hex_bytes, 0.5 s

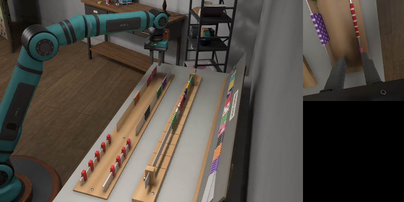R 38 698 1487, 0 100 0, -96 0 29, 30. Camera 799, 1 53 85, 100 -2 0

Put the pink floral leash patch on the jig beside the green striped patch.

74A875AC4800800800BAF
